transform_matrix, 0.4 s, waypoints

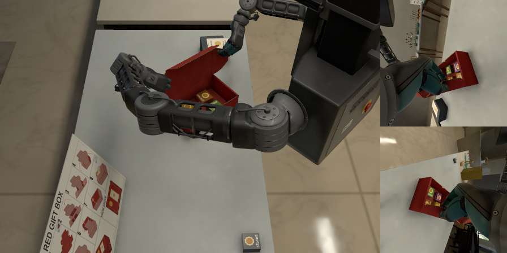R 561 -204 201, 45 43 -78, -79 60 -13, 0, tips 15 40 124, 19 53 125, 5 53 125, -12 51 122. L 601 117 199, 32 -53 -78, 92 38 12, 0, tips 16 -40 124, 22 -52 125, 5 -52 125, -13 -51 122. Base. Camera -315 910 1416, 44 -46 -77, -72 -70 1
right matrix: -0.409 -0.791 0.454 0.561 -0.674 0.598 0.435 -0.204 -0.615 -0.128 -0.778 0.201; gripper: 0.000; thumb: 0.015 0.040 0.124; index: 0.019 0.053 0.125; middle: 0.005 0.053 0.125; ring: -0.012 0.051 0.122
left matrix: -0.238 0.917 0.320 0.601 0.756 0.381 -0.532 0.117 -0.610 0.115 -0.784 0.199; gripper: 0.000; thumb: 0.016 -0.040 0.124; index: 0.022 -0.052 0.125; middle: 0.005 -0.052 0.125; ring: -0.013 -0.051 0.122
base: 0.000 0.000 0.000

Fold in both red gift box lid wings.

right matrix: -0.699 -0.506 0.505 0.542 -0.366 0.860 0.356 -0.185 -0.615 0.064 -0.786 0.202; thumb: 0.019 0.072 0.108; index: 0.020 0.034 0.115; middle: 0.005 0.043 0.119; ring: -0.011 0.045 0.119
left matrix: -0.592 0.705 0.392 0.578 0.531 0.706 -0.468 0.104 -0.607 -0.069 -0.792 0.199; thumb: 0.019 -0.072 0.107; index: 0.019 -0.032 0.115; middle: 0.004 -0.044 0.120; ring: -0.012 -0.043 0.119
